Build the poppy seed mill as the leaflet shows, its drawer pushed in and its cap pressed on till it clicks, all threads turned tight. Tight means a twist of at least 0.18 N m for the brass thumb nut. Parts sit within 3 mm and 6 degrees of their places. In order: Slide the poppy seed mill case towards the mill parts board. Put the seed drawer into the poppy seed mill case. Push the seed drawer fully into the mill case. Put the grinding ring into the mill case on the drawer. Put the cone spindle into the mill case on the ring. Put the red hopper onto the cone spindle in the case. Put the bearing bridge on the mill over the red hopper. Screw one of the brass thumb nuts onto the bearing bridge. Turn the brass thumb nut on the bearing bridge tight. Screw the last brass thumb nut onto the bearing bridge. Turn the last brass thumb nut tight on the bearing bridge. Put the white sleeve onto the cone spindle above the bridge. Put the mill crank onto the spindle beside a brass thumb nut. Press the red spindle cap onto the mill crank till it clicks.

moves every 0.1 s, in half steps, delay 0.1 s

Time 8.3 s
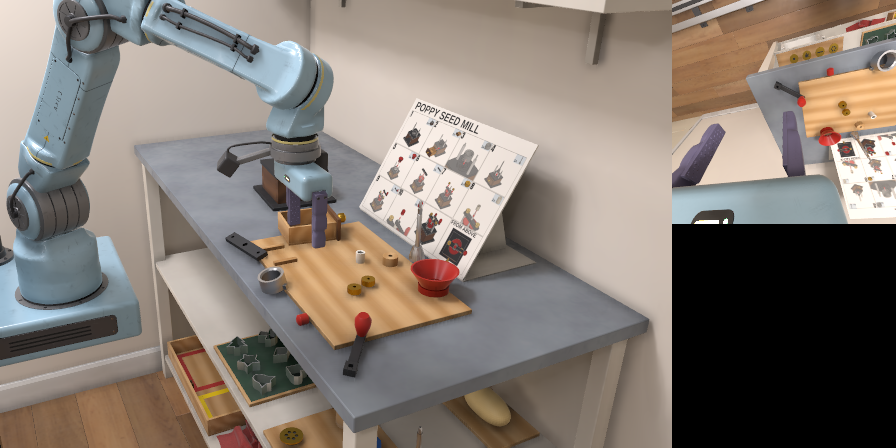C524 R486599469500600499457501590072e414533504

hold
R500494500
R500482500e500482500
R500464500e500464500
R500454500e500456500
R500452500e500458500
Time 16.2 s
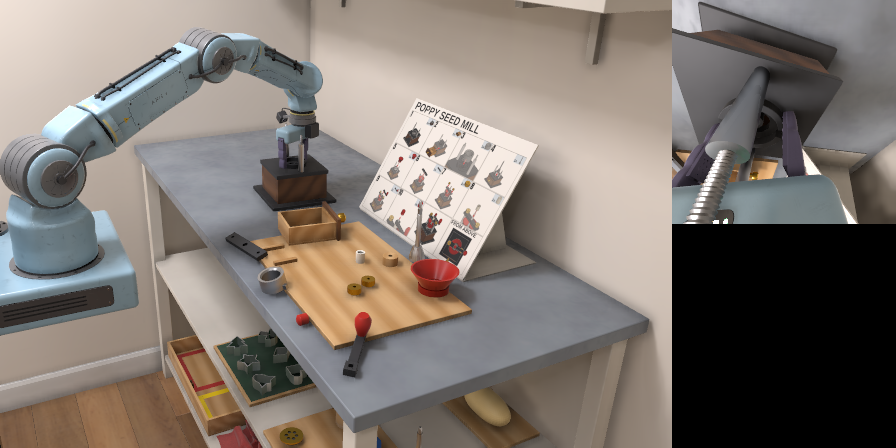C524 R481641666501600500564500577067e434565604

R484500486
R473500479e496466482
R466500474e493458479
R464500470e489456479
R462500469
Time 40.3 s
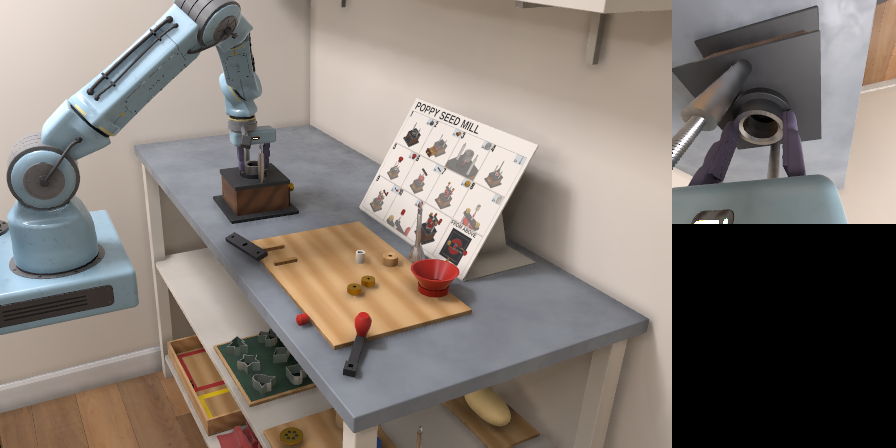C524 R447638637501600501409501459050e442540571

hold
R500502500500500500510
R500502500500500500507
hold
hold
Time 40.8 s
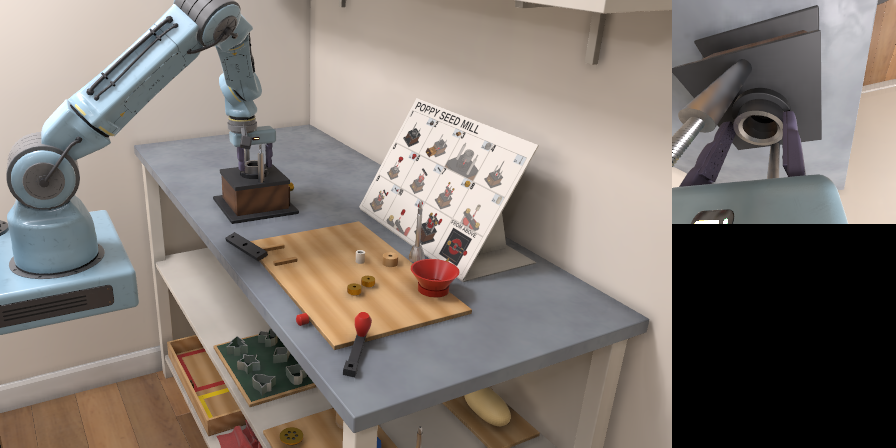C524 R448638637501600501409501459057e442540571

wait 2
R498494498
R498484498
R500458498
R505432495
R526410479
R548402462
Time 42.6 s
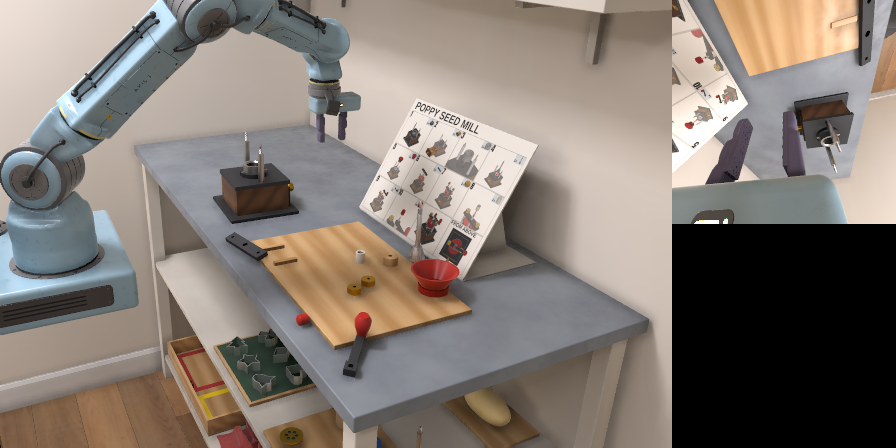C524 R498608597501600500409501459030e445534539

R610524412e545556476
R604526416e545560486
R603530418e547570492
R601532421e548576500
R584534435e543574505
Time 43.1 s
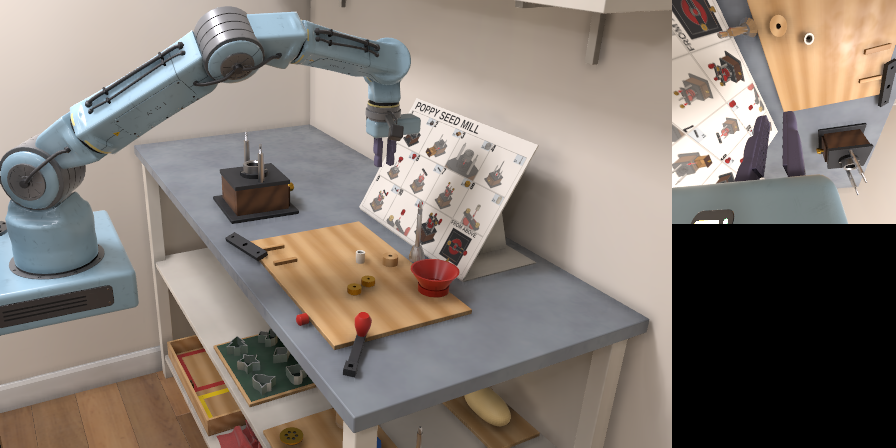C524 R527614574500600500409500459017e458551534

R562532452498498498500e534566510
R537528473
R517520488
R504510498
hold
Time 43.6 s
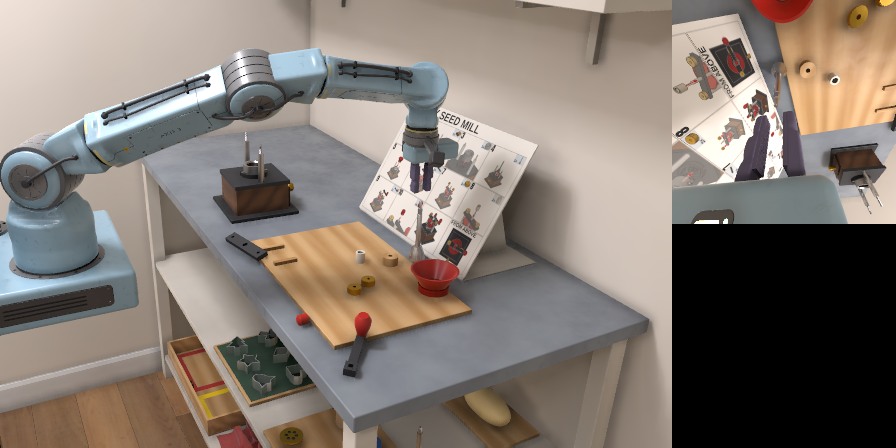C524 R542622563500600500409500459017e466566535

hold
hold
hold
R504508499
R506518501
R506528501
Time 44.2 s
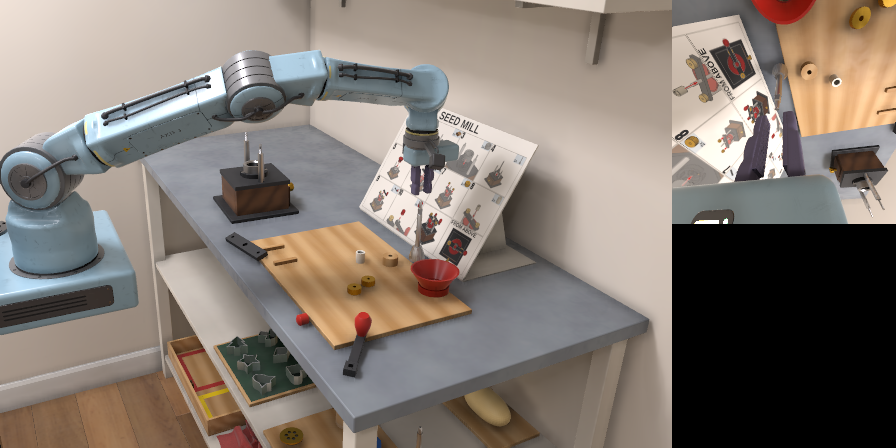C524 R543623563501600499409501459017e466566535

R502532500
R500536500
R500534500
R500526500
R500514500
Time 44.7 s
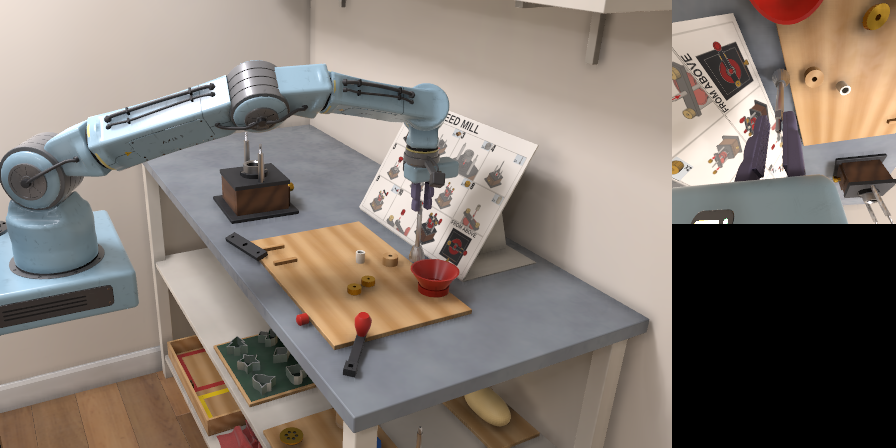C524 R543632563501600499409500459017e467570535

R502506500
hold
R502500500
R502500500500502500484
hold
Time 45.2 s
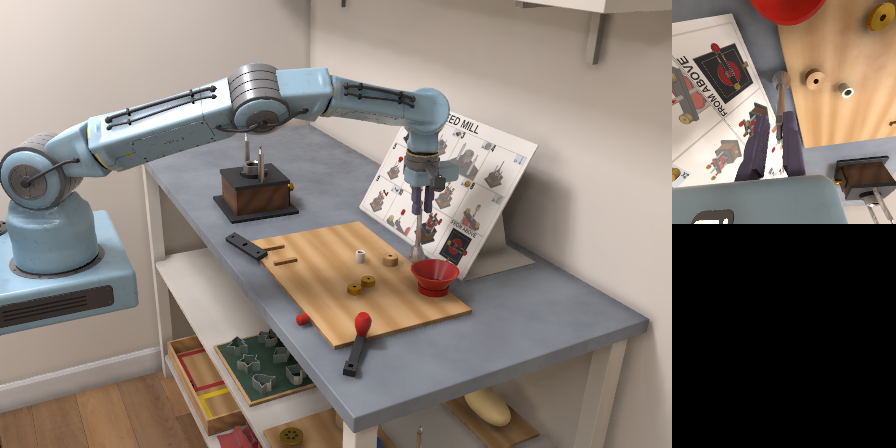C524 R544633563501600499409500459017e468571535

R500500502
hold
hold
R500498500
hold
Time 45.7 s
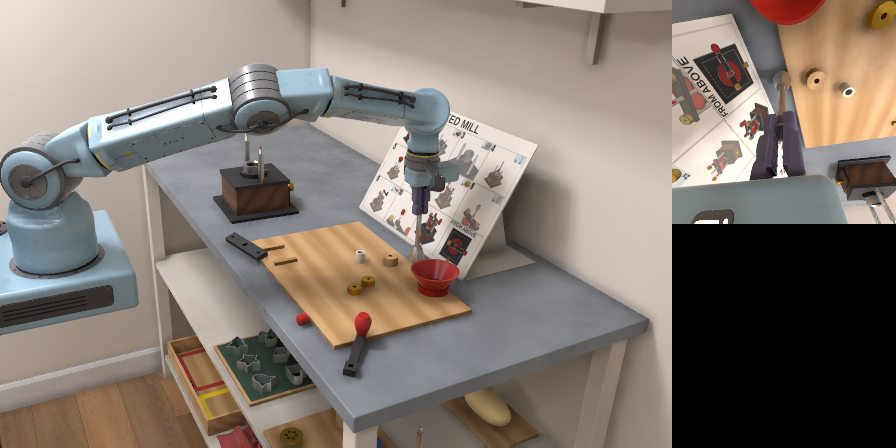C524 R544633563501600499409500460006e468571535

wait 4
R500498500
hold
hold
R500492512
R498482529
R479472553
R457462574
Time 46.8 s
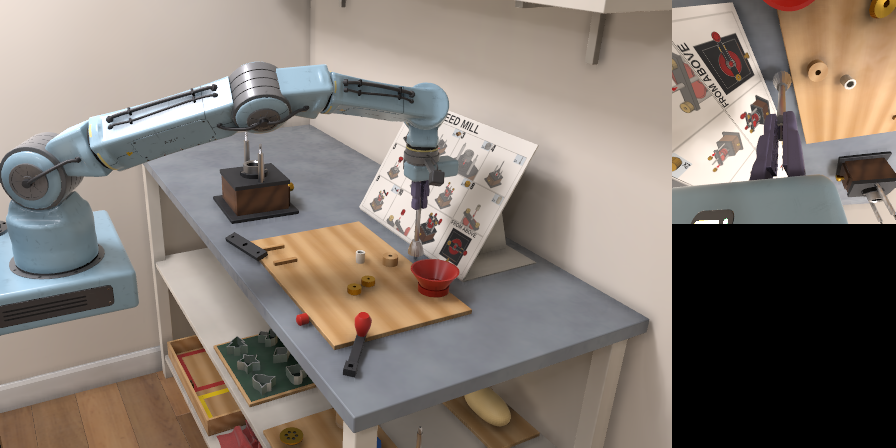C524 R543631567501600499408500460006e468571537

R436458587e478442517
R423458592
R415460593
R409460592
R405462591500498502500
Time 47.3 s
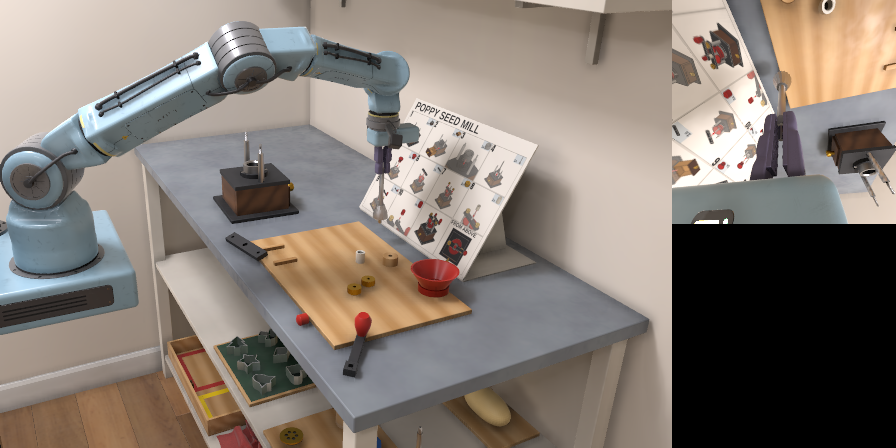C524 R523620591501600499409501460006e460555542

R406462586e465452527
R406464584e467458528
R404466583e464460533
R401466581e462462537
R397468582e463464539
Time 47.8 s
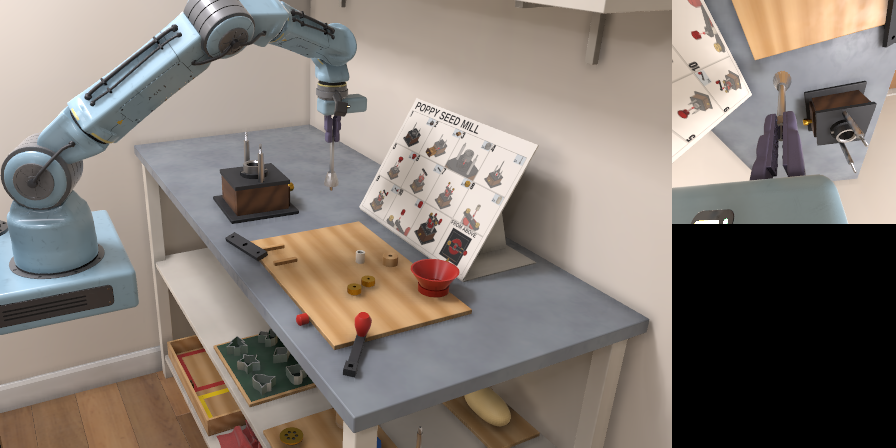C524 R496611615501600500409500459006e450542550

R397470580e463468539
R395472576e461472541
R392474572e461474539
R395476564e462476535
R413486543
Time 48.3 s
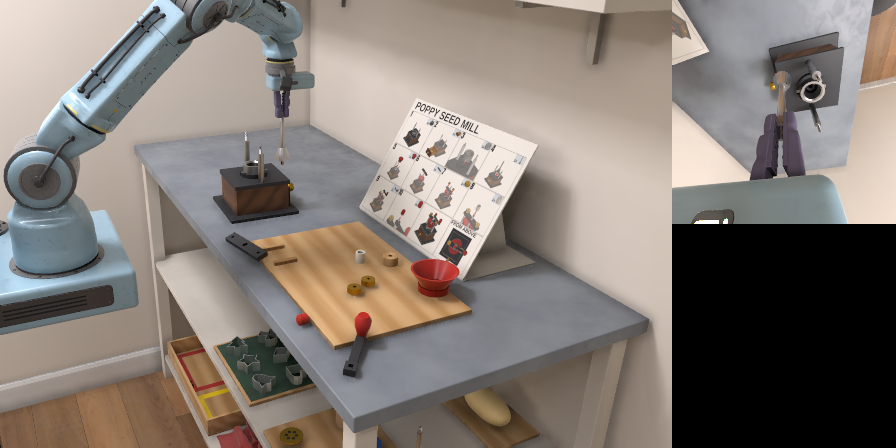C524 R467603635501600500409501459006e439533561

R425494528
R453500510
R472502500
R489502495
hold
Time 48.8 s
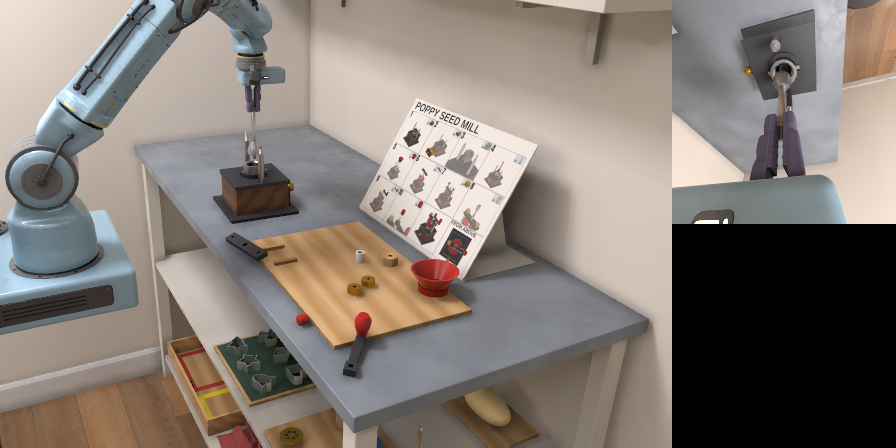C524 R453603639501600500409500459006e433529564

hold
R500498500
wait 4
R500504500498502500500
R500510500
R500518500
R500526500
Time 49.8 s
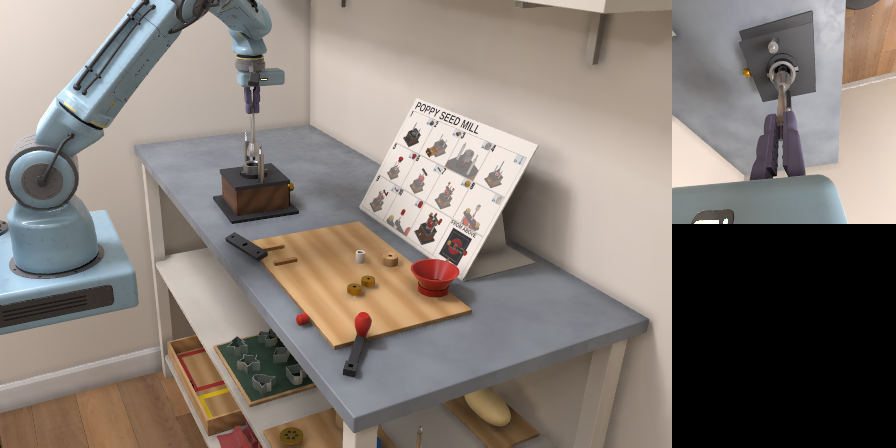C524 R452604639500600499409500460006e433529565

R500530500
R500530500
R498526498
R500522500
R500520500
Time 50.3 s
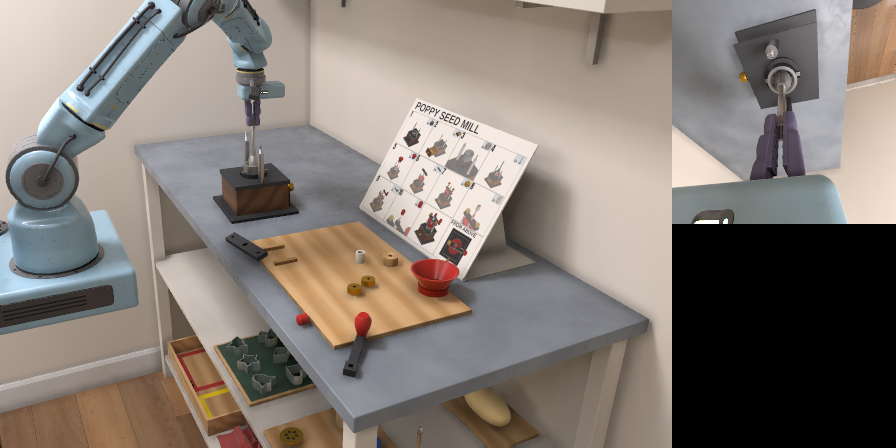C524 R452612639500600499409500459006e435531566

R500520500
R498514498
R500506500
R500500500
hold
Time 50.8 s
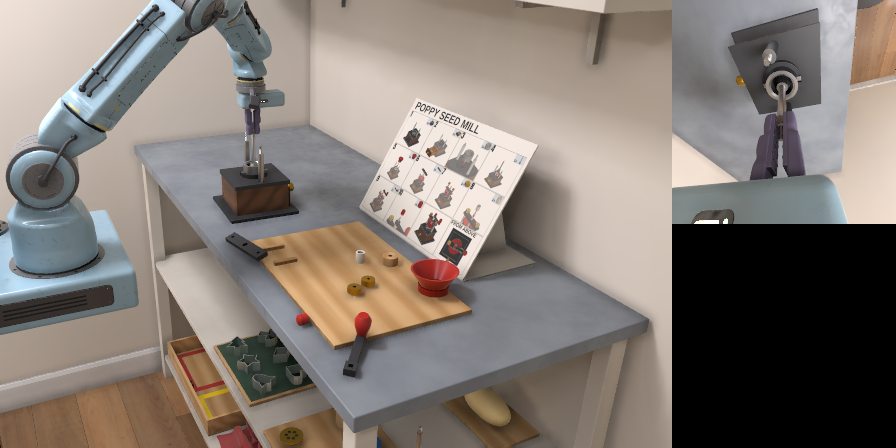C524 R452616639500600499409500459006e437533567

hold
hold
R500500500
R500502500
hold
hold
R500502500500500500510
R500502500500500500508
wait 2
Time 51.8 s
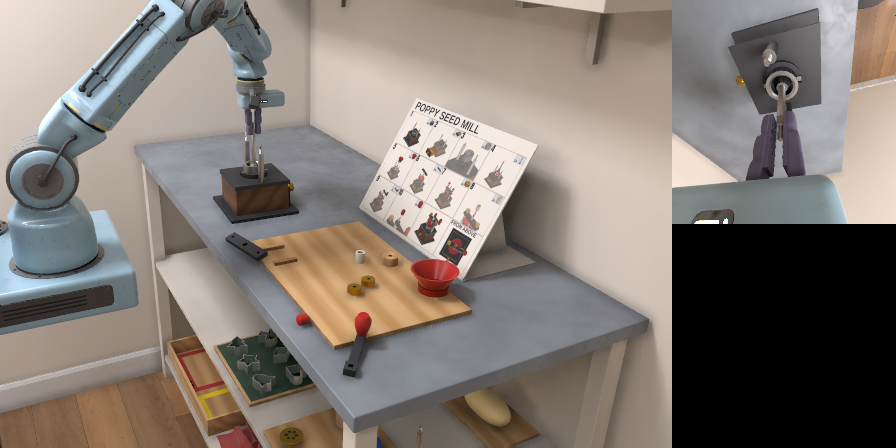C524 R452616639501600499409500459014e437533567

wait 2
R498496500
R496488499
R498464496e493488489
R507446489500500498500
R527440462501500496500
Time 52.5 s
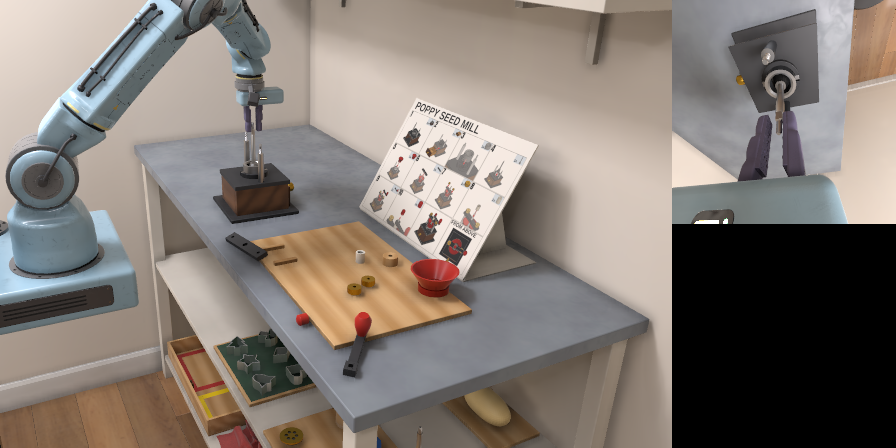C524 R452613639501600499409500459014e436532566

R546450432503500494500
R561476408505500491500
R570502396505500489500
R575518392504500487500e500488419
R575524394506500487500
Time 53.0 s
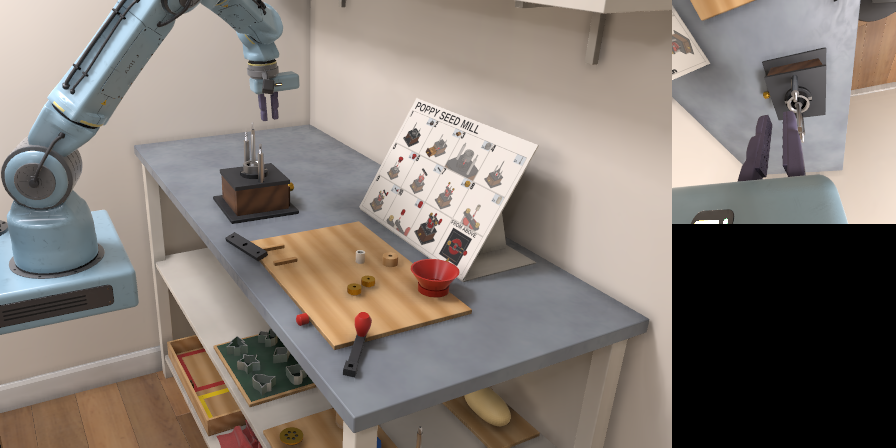C524 R465604620508600502409508459014e431523549

R575532392506498485500
R573534392506498483500
R572536396508500483500
R574540396508500483503
R574542396508500483500
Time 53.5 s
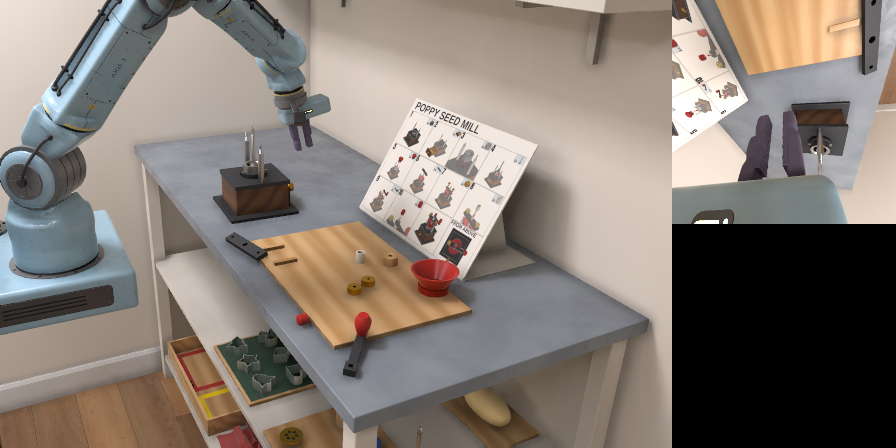C524 R486612592521597509412523459014e432523531

R570540400508498483500e518524435
R570544400508498483500
R572546398508500485500
R570546402506500485500
R570548400506500483500
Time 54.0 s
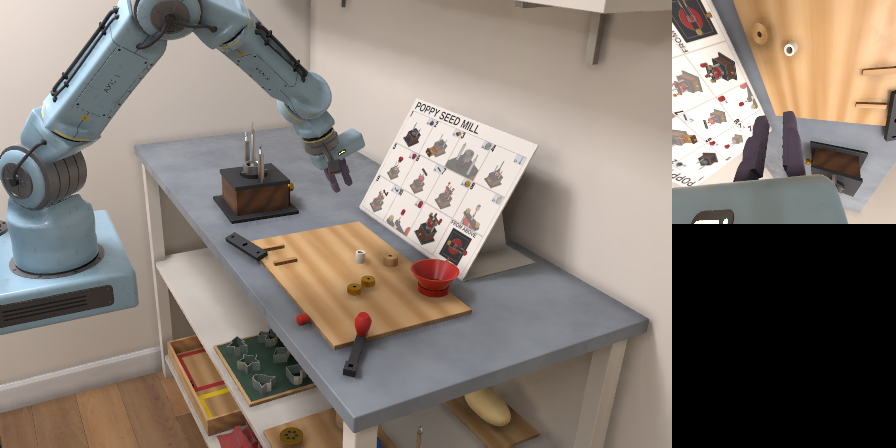C524 R506624564535592516417539461017e437530513

R570548402506500485500
R570550402506500487500
R571552404506500487500
R566550413505500489500
R555546428503500492500
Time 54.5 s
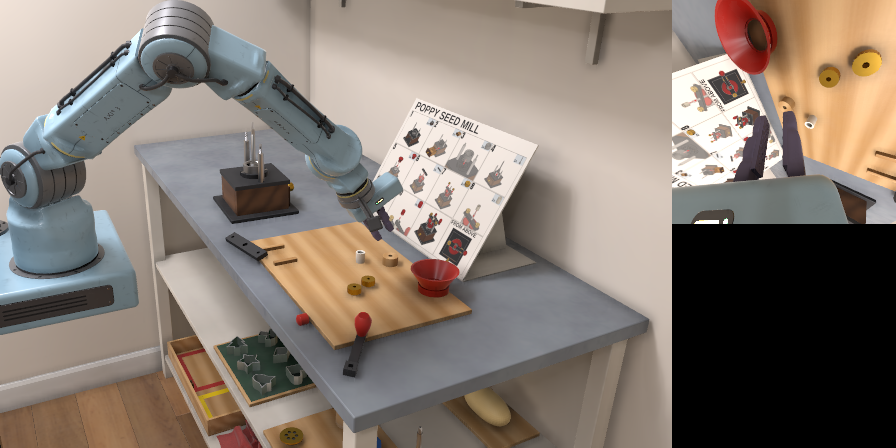C524 R525637537547586522423551463017e444545495

R544538450
R529528474
R515518492500500498500
R506508499
hold
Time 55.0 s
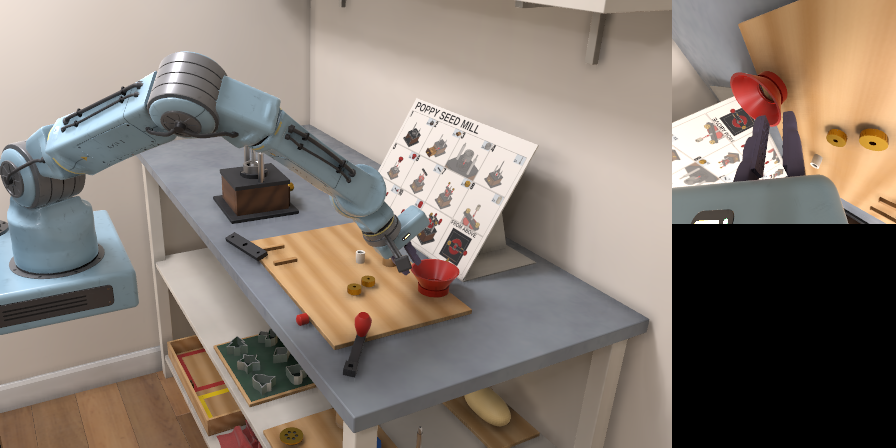C524 R536647526550584523425555464017e449559486

hold
R500500500
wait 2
R507506507500498500500
R514514512
R518524514500498502500
